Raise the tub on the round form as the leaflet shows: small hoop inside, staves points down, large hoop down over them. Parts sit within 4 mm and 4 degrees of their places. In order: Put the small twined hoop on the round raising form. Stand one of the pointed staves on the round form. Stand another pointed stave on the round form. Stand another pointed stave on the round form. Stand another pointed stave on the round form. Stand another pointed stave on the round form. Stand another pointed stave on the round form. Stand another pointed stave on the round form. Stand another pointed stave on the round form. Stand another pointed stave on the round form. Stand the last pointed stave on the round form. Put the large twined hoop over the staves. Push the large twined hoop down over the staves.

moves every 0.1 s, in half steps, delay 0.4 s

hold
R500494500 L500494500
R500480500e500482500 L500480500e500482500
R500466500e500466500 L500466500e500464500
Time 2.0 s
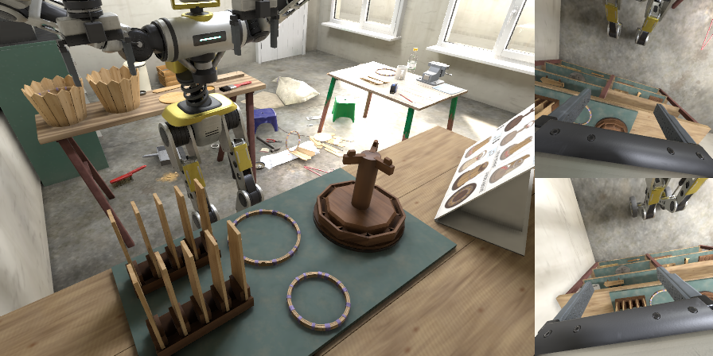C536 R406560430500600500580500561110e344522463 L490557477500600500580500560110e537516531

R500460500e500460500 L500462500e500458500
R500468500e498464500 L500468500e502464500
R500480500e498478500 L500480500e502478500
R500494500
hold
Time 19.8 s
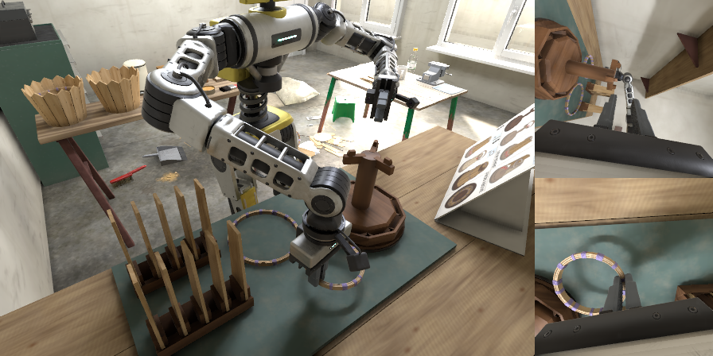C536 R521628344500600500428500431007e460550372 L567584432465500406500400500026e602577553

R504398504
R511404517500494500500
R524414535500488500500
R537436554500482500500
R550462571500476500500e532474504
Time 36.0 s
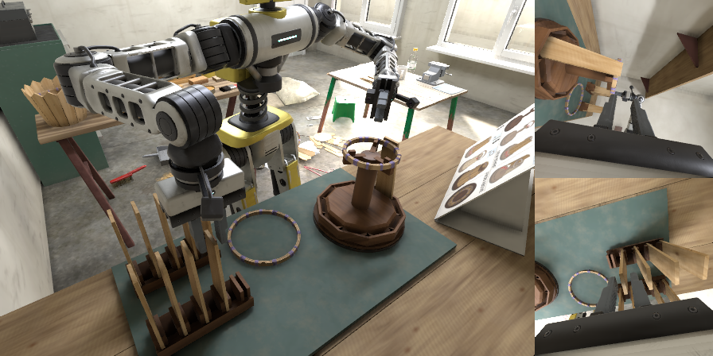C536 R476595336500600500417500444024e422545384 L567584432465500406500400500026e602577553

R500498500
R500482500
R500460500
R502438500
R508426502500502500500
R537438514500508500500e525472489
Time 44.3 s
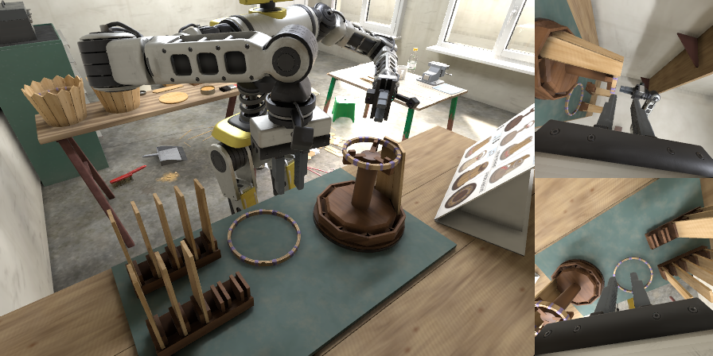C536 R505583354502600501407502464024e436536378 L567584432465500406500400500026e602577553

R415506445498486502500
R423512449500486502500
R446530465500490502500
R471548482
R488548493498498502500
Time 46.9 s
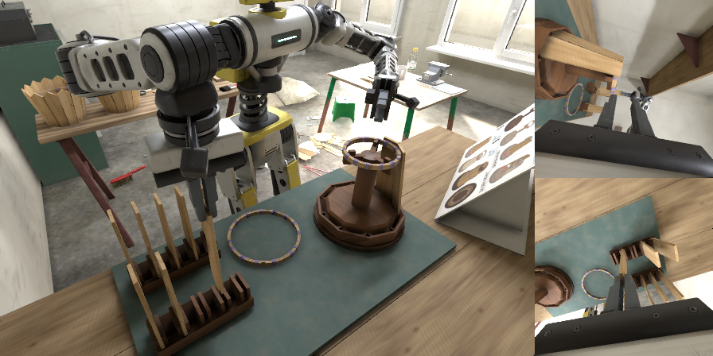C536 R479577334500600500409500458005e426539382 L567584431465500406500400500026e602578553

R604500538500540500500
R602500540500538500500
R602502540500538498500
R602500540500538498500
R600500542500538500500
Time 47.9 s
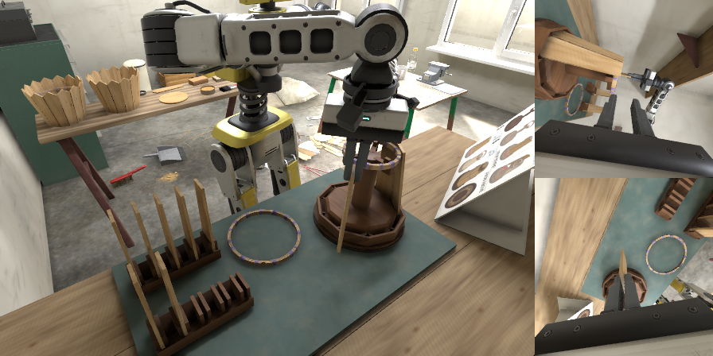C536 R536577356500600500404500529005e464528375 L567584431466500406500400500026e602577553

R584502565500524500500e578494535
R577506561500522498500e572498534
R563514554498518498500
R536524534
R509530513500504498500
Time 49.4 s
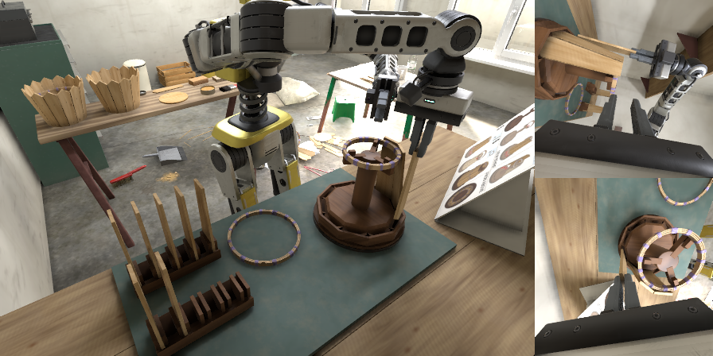C536 R571584383501600499421502562005e499527386 L567584432465500406500400500026e602577553

R500514498
R502508498498500500510
R502502500498500500509
hold
R500490500
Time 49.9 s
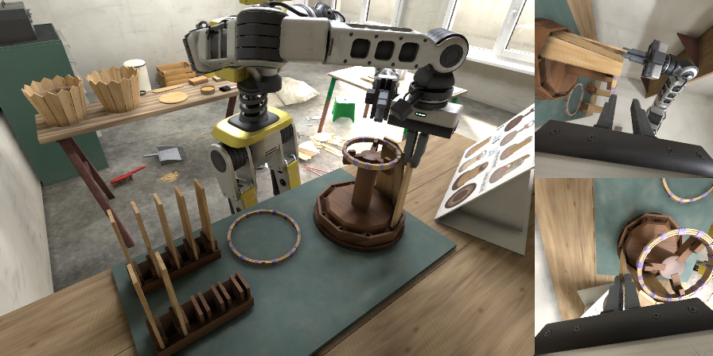C536 R571590384503600498421503562005e497529384 L567584431465500406500400500026e602577553

R498480502
R492484508
R483494511
R485500511
R490500507
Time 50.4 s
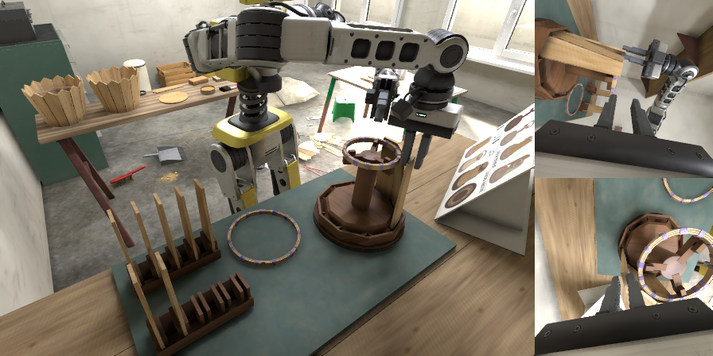C536 R571589384503600497421504562014e497529384 L567584431465500406500400500026e602577553

R494500506
R494498504
R496494502
R498488502500500500510
R500474502
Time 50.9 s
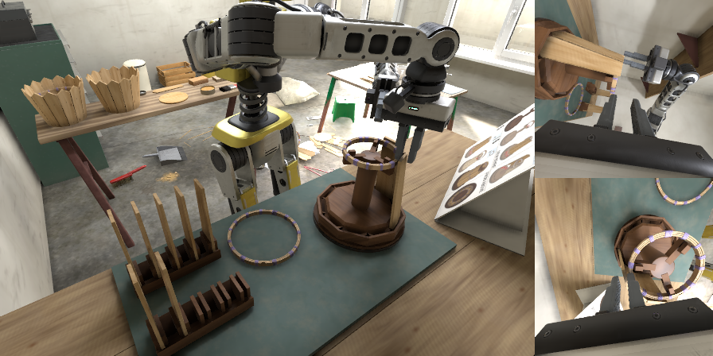C536 R568588386503600497421504562014e494528383 L567584432465500406500400500026e602577553

R502466500
R502476498
hold
hold
hold
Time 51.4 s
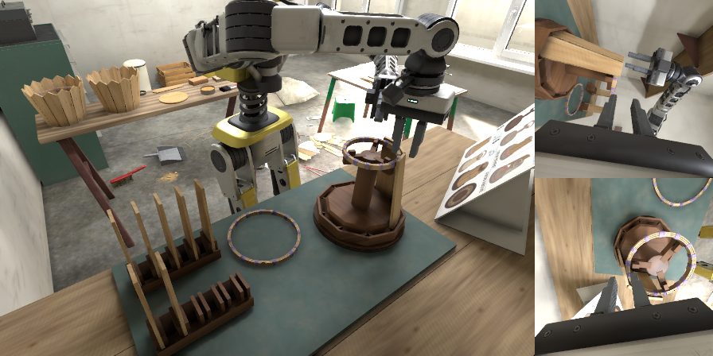C536 R567584387503600497421504562024e493526383 L567584432465500406500400500026e602577553

R482500491500494500500
R463500478500488500500
R438500462502480500500
R420502455502474502500
R413502451500472502500
R409502449500470502500
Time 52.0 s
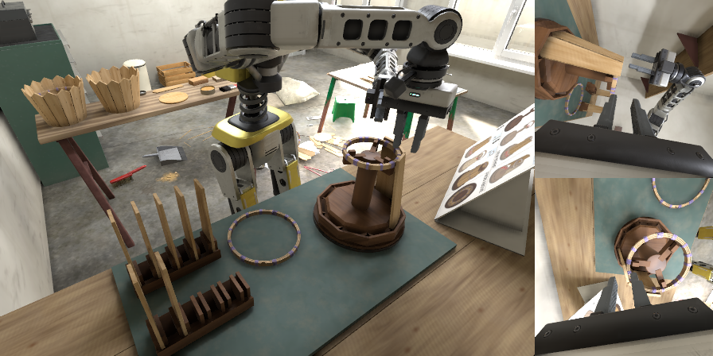C536 R566582386503600497420504560024e492525383 L567584432465500406500400500026e602577553

R407500447500468502500
R407500447500468502500e414512491
R409500447500470502500e416512497
R409502447500470500500e420516501
R409502447500470502500
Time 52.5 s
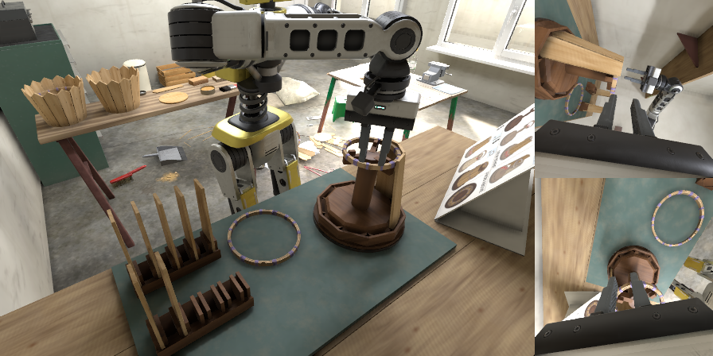C536 R545582373503600499408503539024e471527376 L567584432465500406500400500026e602577553

R407502447500468502500
R407502447500468502500
R409500447500470502500
R409500447500470502500
R409500447500468502500
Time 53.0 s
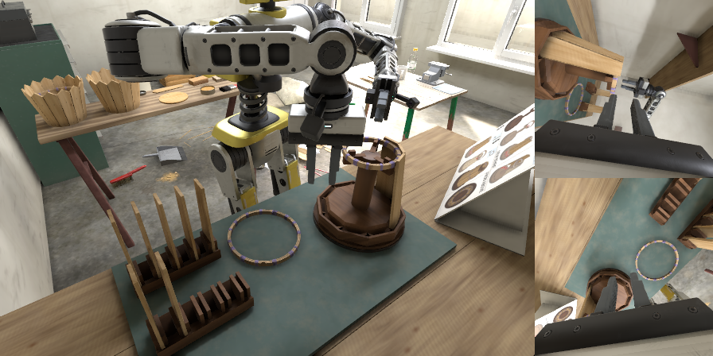C536 R519582359502600499401502511024e448532375 L567584432465500406500400500026e602577553

R407502447500468502500
R407502447500468502500
R409502447498470502500
R409502447498470500500
R411504449500470502500
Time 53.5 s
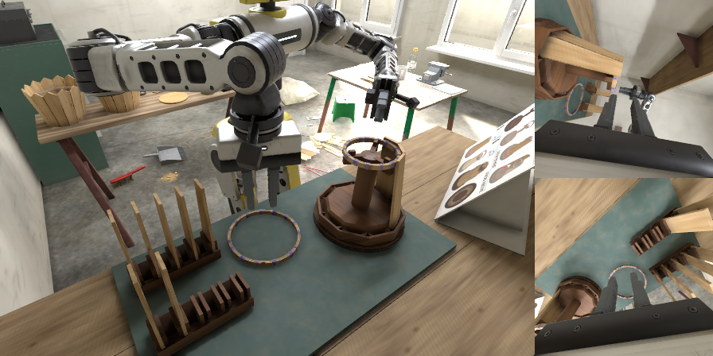C536 R493583344502600500402502481024e431539380 L567584432465500406500400500026e602577553

R419512453500472502500
R444532467498480502500
R469548482498488500500
R486548493
R496538498
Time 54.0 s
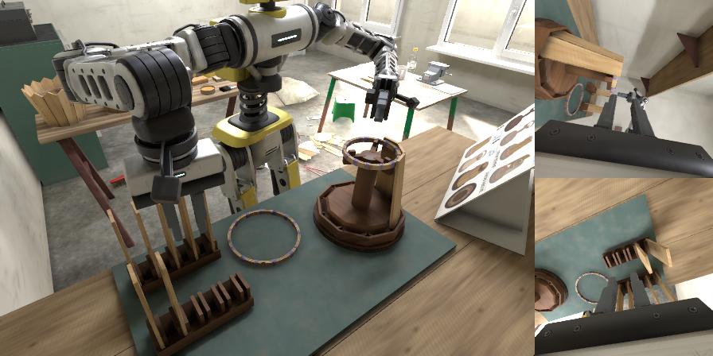C536 R468583329501600501411501454024e422543383 L567584432465500406500400500026e602577553

R500520500
R502506500
hold
hold
R500500500500500500476
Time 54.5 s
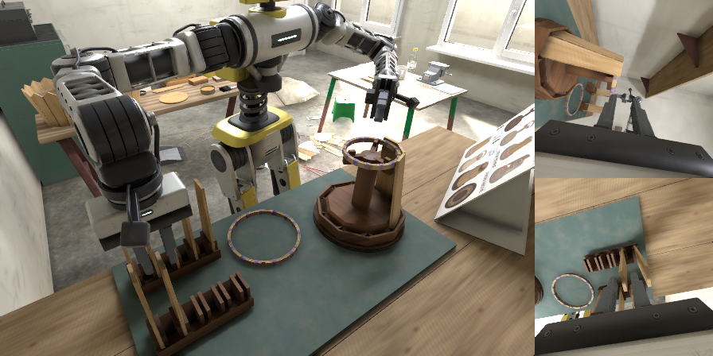C536 R459594324501600500417501445024e420546385 L567584432465500406500400500026e602577553

hold
hold
hold
R500496500
R500480500
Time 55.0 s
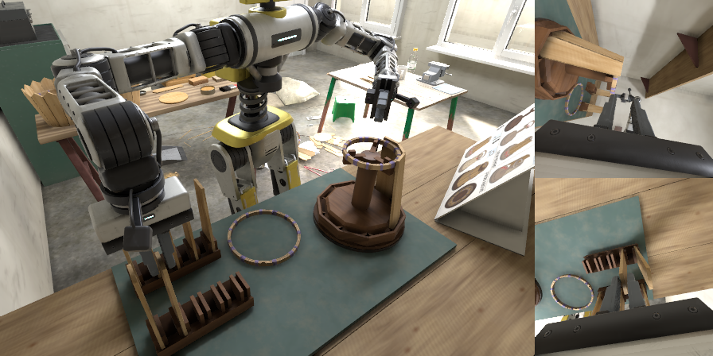C536 R460595325501600500417500445005e420546385 L567584432465500406500400500026e602577553

R500460500
R502436500
R508426504500496502500e517476491
R537438516500484502500e519474491
R568460530502472500500e523478489
R588484537502466500500
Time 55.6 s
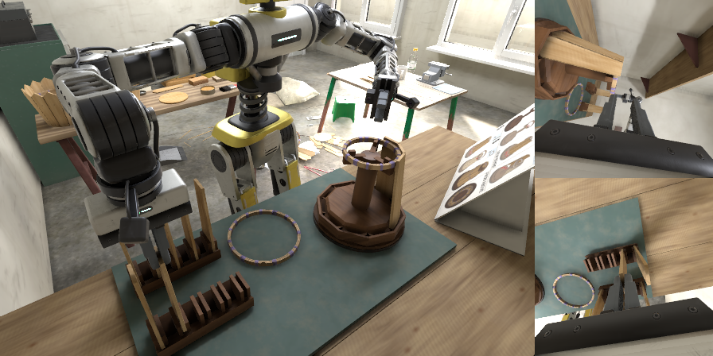C536 R459590324501600500417501445005e420545385 L567584431465500406500400500026e602577553

R596496540500462500500
R598502542500460500500
R598502542500462498500
R598500542500462498500
R598500542500460500500e553478485
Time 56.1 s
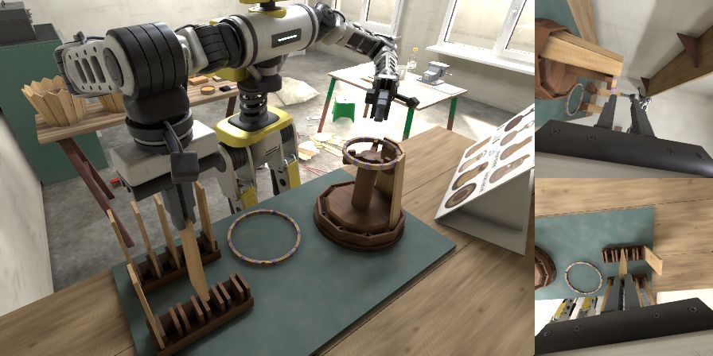C536 R473577330500600500428500431005e426539382 L567584432465500406500400500026e602577553

R598500542500460500500e561474486
R598500542500462498500
R598502544502462500500
R598500542500462500500
R596500544500464498500
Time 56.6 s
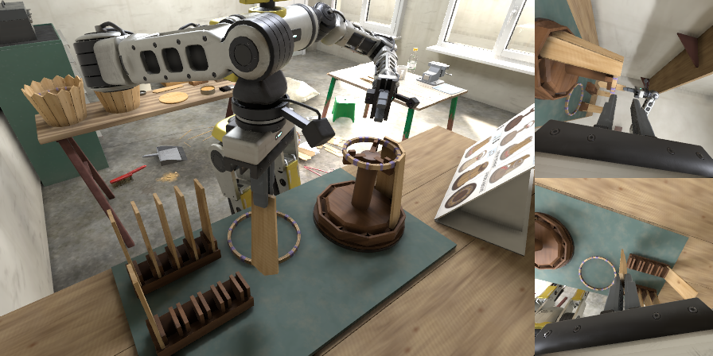C536 R500577342500600500459500409005e438535377 L567584431465500406500400500026e602577553

R594500545500466498500
R593498547500468500500e580486507
R593500553500472500500e582486511
R591498557500476500500e581492515
R585500557500478498500e577494518
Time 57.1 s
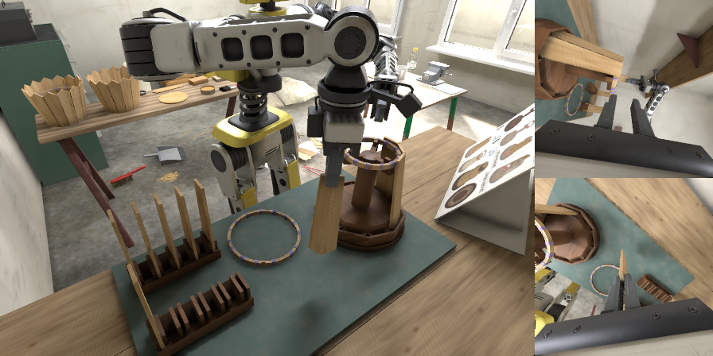C536 R527577353500600500494500400005e458531375 L567584431466500406500400500026e602577553

R575508552500482498500
R561516546500486500500
R536524530498492500500
R513528513
R500520504
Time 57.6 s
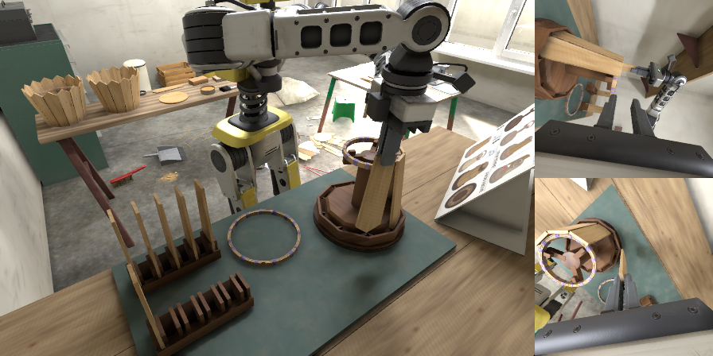C536 R552577368500600500520500402005e481528378 L567584431465500406500400500026e602578553

hold
hold
hold
R500508502498500498500
R498518504
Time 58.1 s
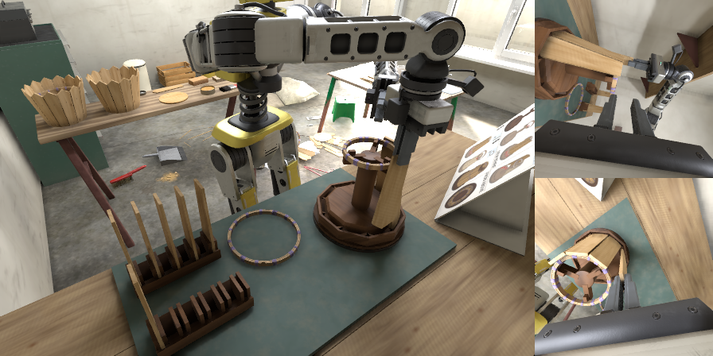C536 R560583375500600499527499404005e489530380 L567584431465500406500400500026e602577553

R498524506498500500500
R498526506498500500500
R498524504
R498520500498500500500
R500514498
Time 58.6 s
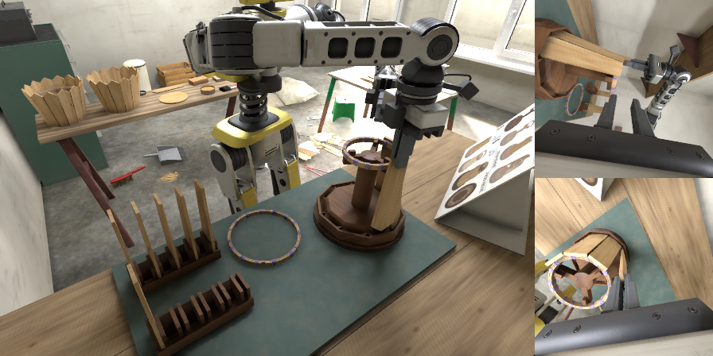C536 R560585376501600498527498404005e488531379 L567584432465500406500400500026e602577553

R502508498500500500510
R502504498500500500509
hold
hold
R500498500
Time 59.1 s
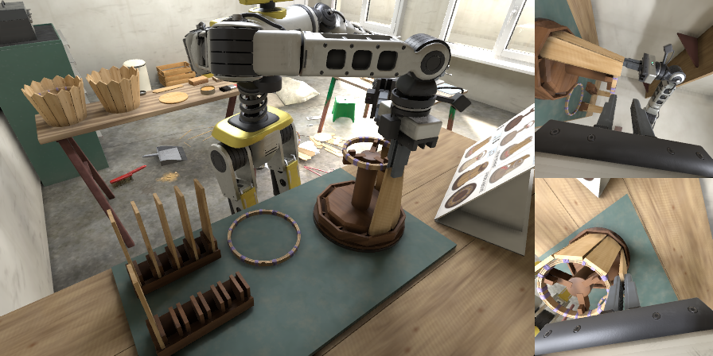C536 R560591376501600497527497404006e487533379 L567584432465500406500400500026e602577553

R500488500
R500480504
R497484512
R495494520
R493500518
R495500512
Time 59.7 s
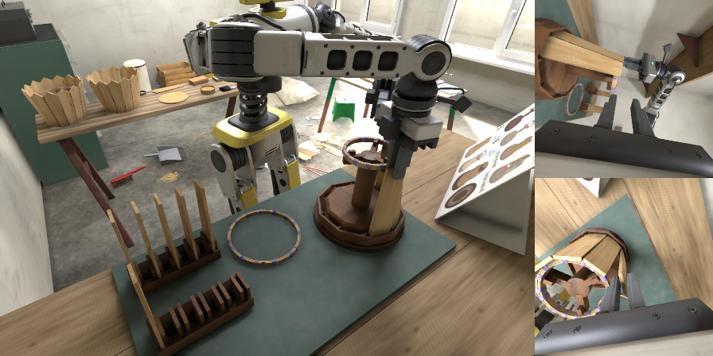C536 R560590376501600497527497404014e487533379 L567584431465500406500400500026e602577553

R498500508
R500500506
R500496504
R498488504500500500510
R500474500
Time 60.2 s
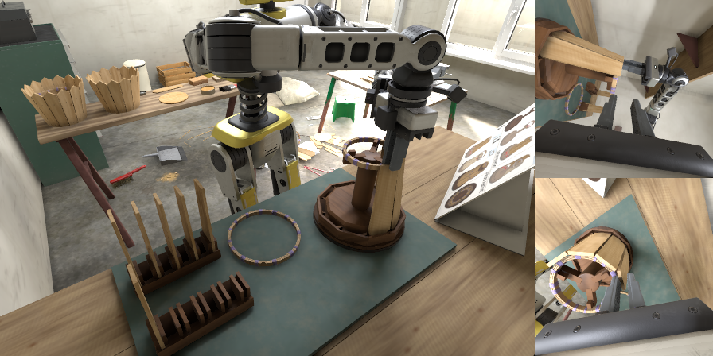C536 R559588380501600497527497404014e486531379 L567584432465500406500400500026e602577553

R500464496
R502476498
R500492500
hold
R500500500
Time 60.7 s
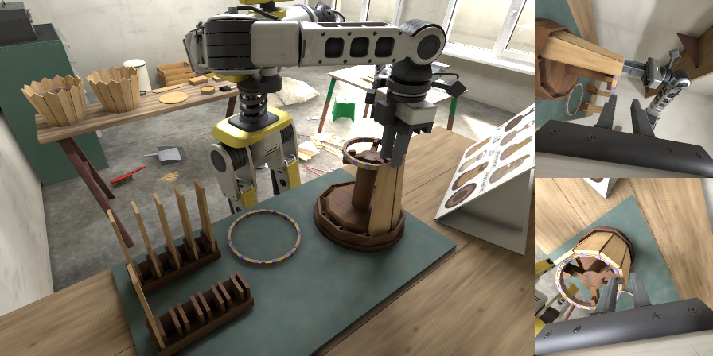C536 R559585381501600497527497404024e486530379 L567584432465500406500400500026e602577553

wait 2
R482502491500504500500
R461502478500512500500
R438500464500520500500
R422500455500526500500e425496484
R413500449502530500500
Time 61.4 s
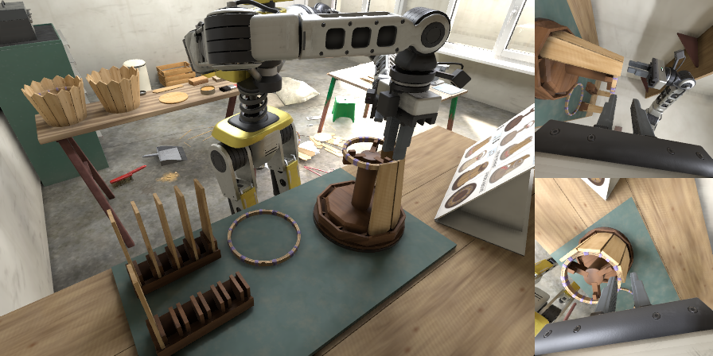C536 R559582381501600497527497404024e486529379 L567584432465500406500400500026e602577553

R409500447502532500500
R407502447502530500500
R407502447500530500500
R407500447500532502500
R409500449502532502500
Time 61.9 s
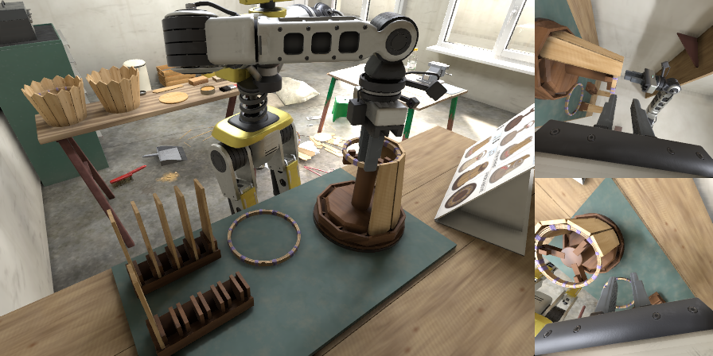C536 R541582371501600497507497400024e469529375 L567584432465500406500400500026e602577553

R409502449502530500500
R407502447500530500500e431514516
R407500447500530502500
R409500447500530502500
R409502447500532500500
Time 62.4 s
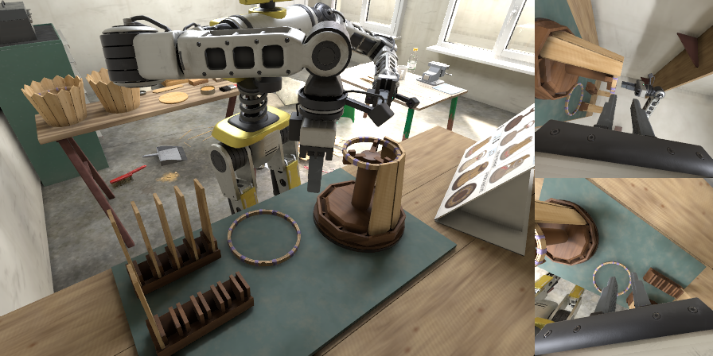C536 R516582356500600498477498403024e446534375 L567584432465500406500400500026e602577553

R407502447500532500500
R407502449502530500500
R409500447500530500500
R409502447500532500500
R409502449500532500500
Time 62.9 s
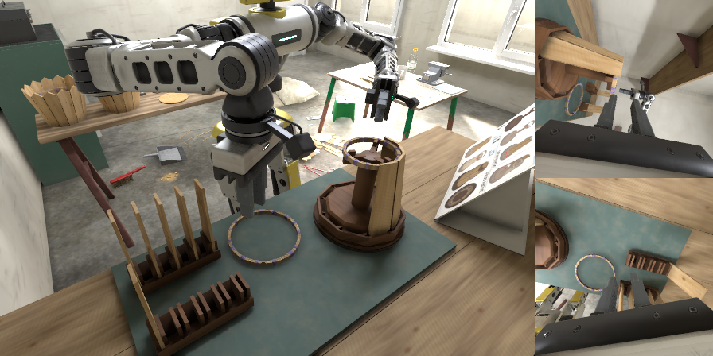C536 R490583341500600499450499414024e430539380 L567584432465500406500400500026e602577553

R411506449500530500500
R419512451500526500500
R444530467500518502500
R471548482500510502500
R488550491
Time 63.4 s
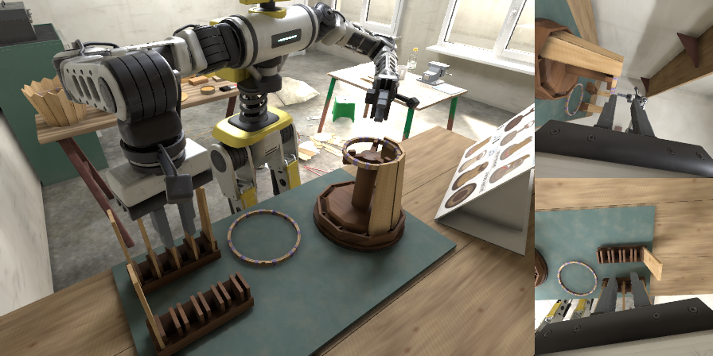C536 R464583327500600500426500432024e422543384 L567584432465500406500400500026e602577553

R496538498498502500500
R500520500
hold
R502500500
hold
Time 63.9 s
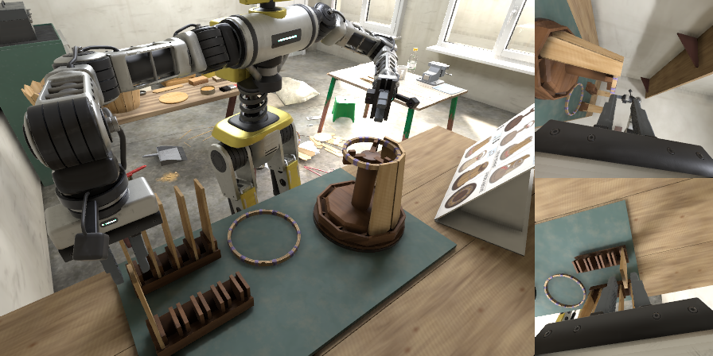C536 R451592319500600501417500444024e421545384 L567584432465500406500400500026e602577553

R500500500500500500476
hold
hold
hold
R500496500
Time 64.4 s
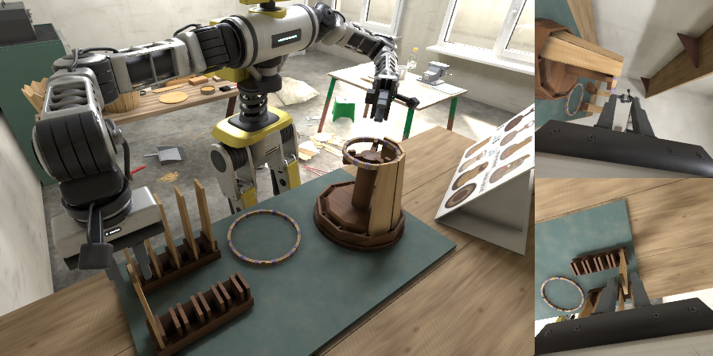C536 R451595319500600500417500445024e421546384 L567584432465500406500400500026e602577553

R500480500
R500460500
R502438500e508482498
R508426504500498500500e512476493
R533438520500492500500e508482496
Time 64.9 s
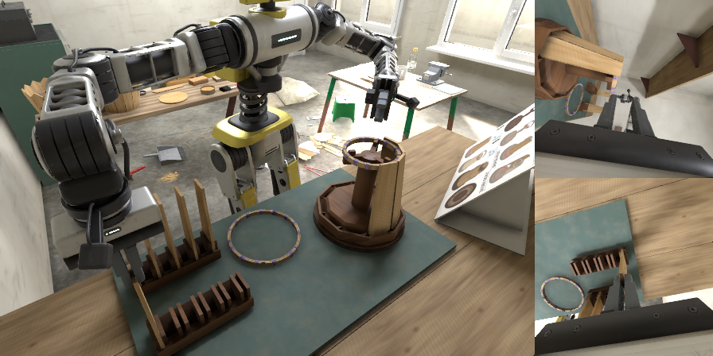C536 R451594319500600500417500445005e421545384 L567584432465500406500400500026e602577553

R560460536502484500500
R579482547502480500500
R587496551500478500500
R589502553500476500500
R591502553500476498500
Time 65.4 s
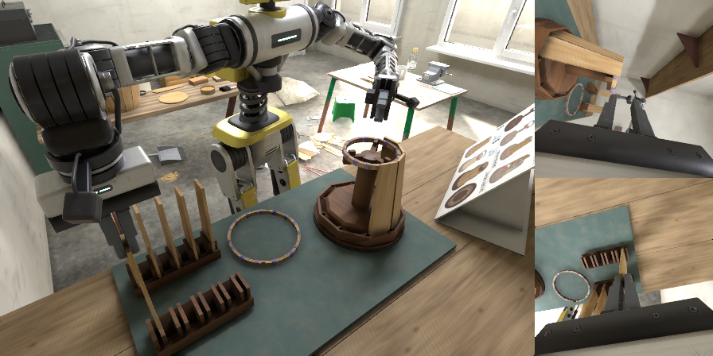C536 R454579321500600500418500442005e422541384 L567584432465500406500400500026e602577553

R591500553500478498500
R589500553502478500500e535476486
R589500553502478500500
R589500553500478500500
R589502553500476498500
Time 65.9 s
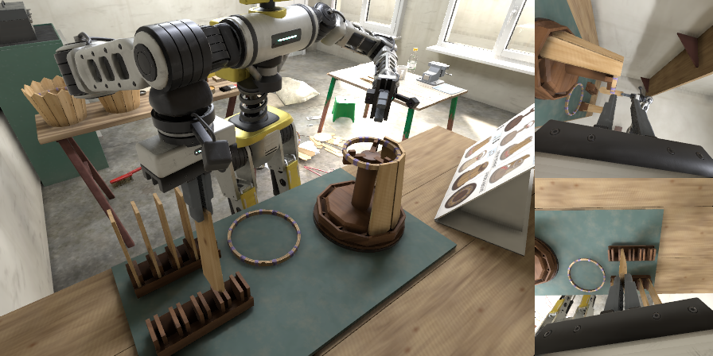C536 R478577335500600499432499426005e426540382 L567584431465500406500400500026e602577553

R591500551500476498500
R591500553502478500500
R589500553500480500500
R589500551500484498500e568478494
R589500551500490498500
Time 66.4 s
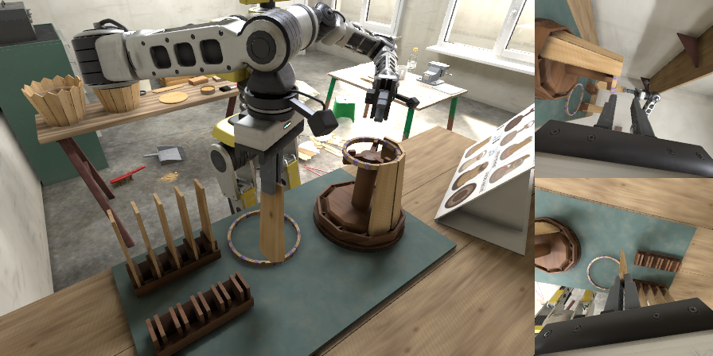C536 R502577349500600500450499414005e437534378 L567584431465500406500400500026e602577553

R589498553500496500500
R587500553500498500500
R577508547
R564516540
R539524526
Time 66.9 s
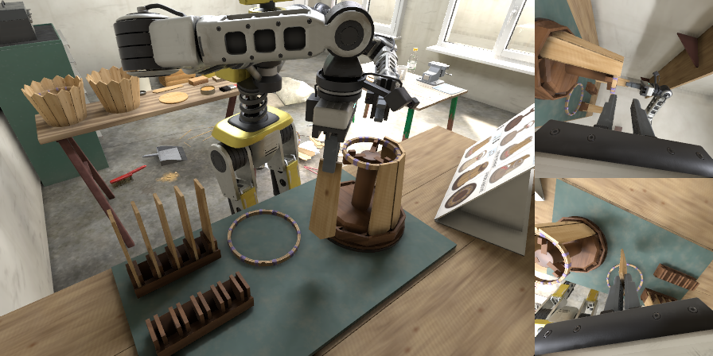C536 R527577364500600500465500406005e456529375 L567584431465500406500400500026e602578553

R515528511498500500500
R502520502
hold
hold
R500508502
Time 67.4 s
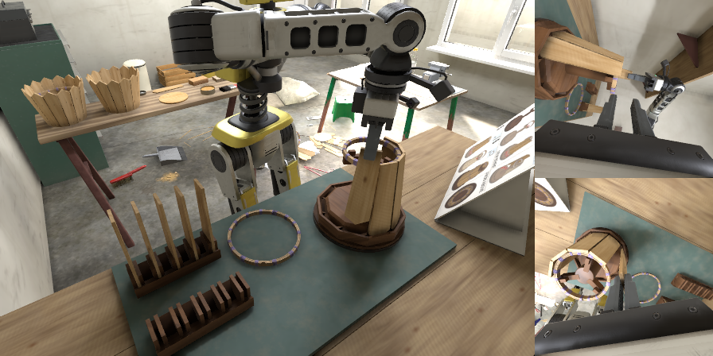C536 R546580375500600500465500406005e474528376 L567584432465500406500400500026e602578553

R500518506498500500500
R502526506
R502526506498500502500e504500500
R502524502
R500518500498500500500
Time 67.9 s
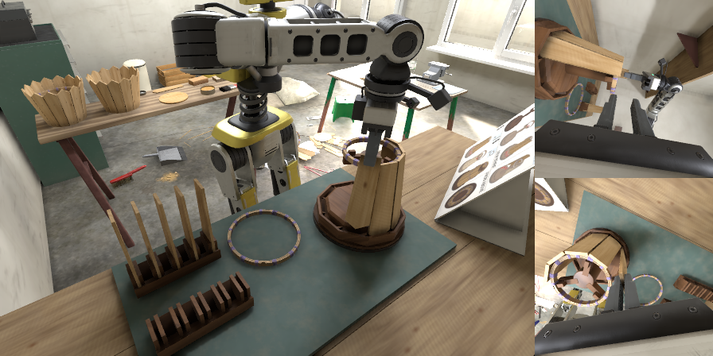C536 R547584376500600499465499406005e475529376 L567584432465500406500400500026e602577553

R498514498
R498508498500500500510
R500504500500500500509
hold
R500500500
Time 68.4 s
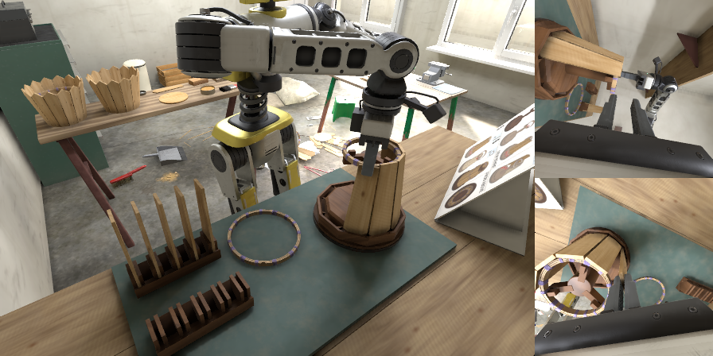C536 R547590377499600497465497406005e475530376 L567584432465500406500400500026e602577553

R500498500
R500488500
R502480502
R503486510
R507494518
R507498518
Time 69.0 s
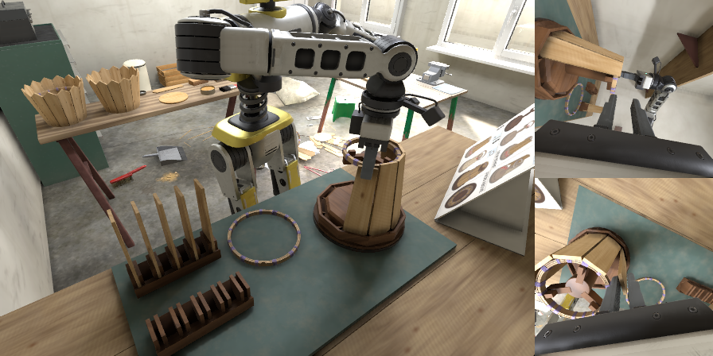C536 R547591377499600497465497406014e475531376 L567584432465500406500400500026e602577553

R505500512
R504500508
R502500506
R502494504
R502488504500500500510
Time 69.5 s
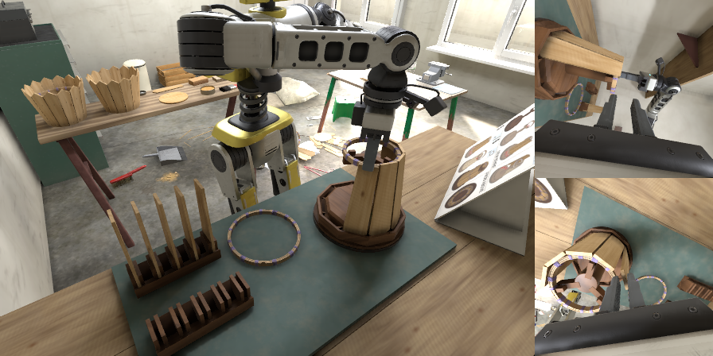C536 R548588380499600497466497406014e476529376 L567584432465500406500400500026e602577553

R500474500
R498466498
R498476498
hold
hold
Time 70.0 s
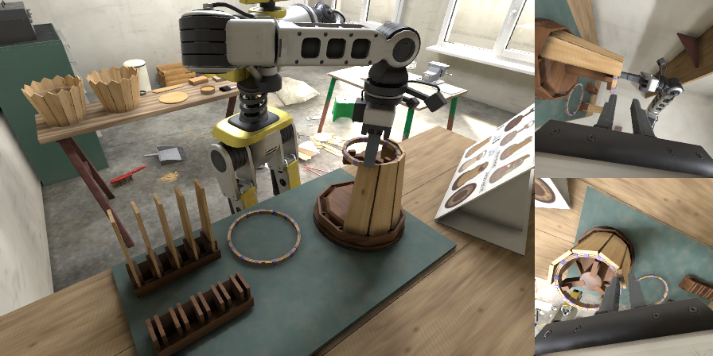C536 R548587381499600497465497406024e477529377 L567584432465500406500400500026e602577553

hold
R482500497500504500500
R460500494500508500500
R434500490500514500500
R414502489502518500500
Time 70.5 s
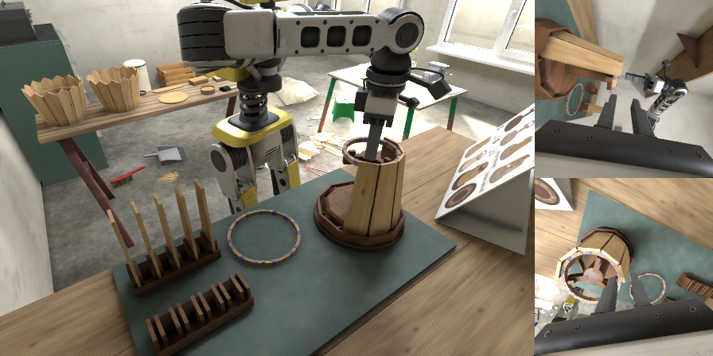C536 R548582381499600497465497406024e477527377 L567584432465500406500400500026e602577553

R403502486502520500500
R399502486502522500500
R399502488502522500500
R399502488500522500500e401518518
R399500486500522500500e402526524
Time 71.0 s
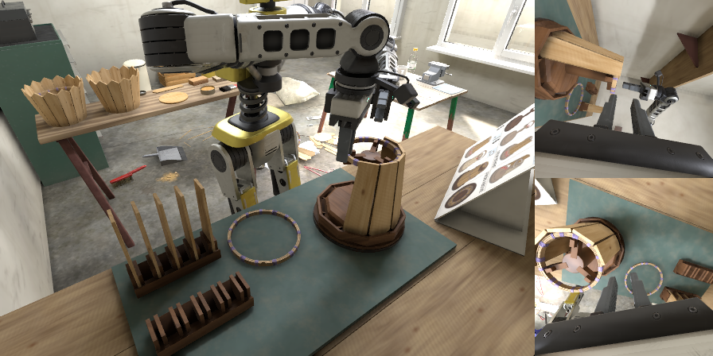C536 R532582379499600498455497411024e463528375 L567584432465500406500400500026e602577553

R399500486502522500500
R399502486502522500500
R399502486502522502500
R399500486502522502500
R399502486500522500500
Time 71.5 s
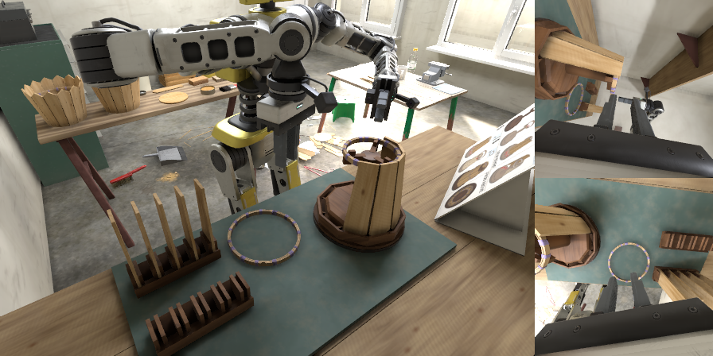C536 R504582375500600498437499422024e435534379 L567584432465500406500400500026e602577553

R403506484500522500500
R413514487500520500500
R438532490500512502500
R468546494502506502500e480528527
R488546497
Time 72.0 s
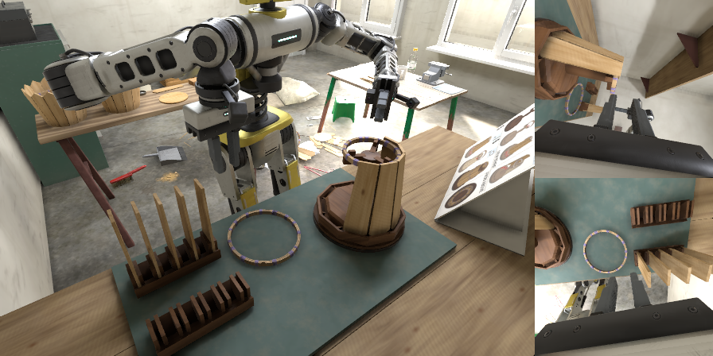C536 R476583372501600499422500438024e412549391 L567584432465500406500400500026e602577553

R498536498
R500520500
R500506500
hold
hold
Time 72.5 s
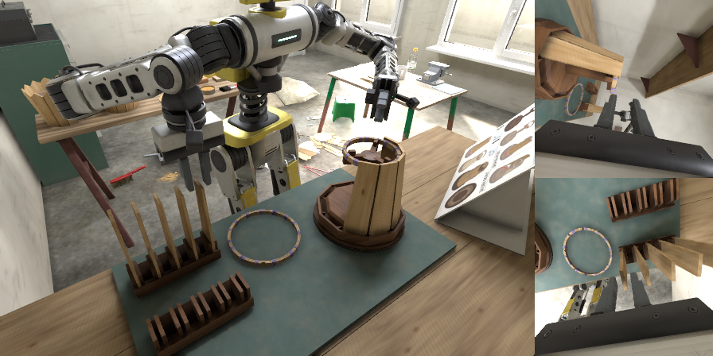C536 R465593370500600500417500444024e403558401 L567584431465500406500400500026e602577553

R500498500498500500476
hold
R500500500
hold
R500498500
R500480500
